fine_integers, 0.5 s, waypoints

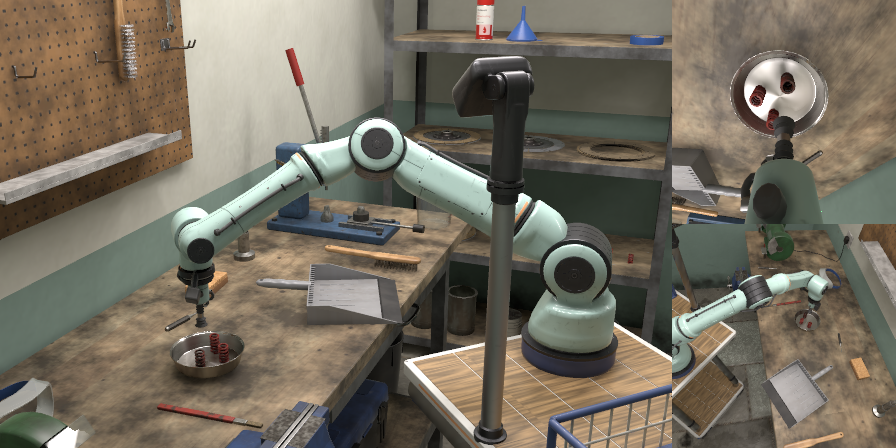R 600 564 99, 0 0 -100, 5 100 0, 40. Camera -756 797 789, 88 -34 -34, -37 -93 -2
60038,56396,9871,-813,-31371,9,4000

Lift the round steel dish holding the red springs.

60998,56278,4232,756,-31381,110,4000
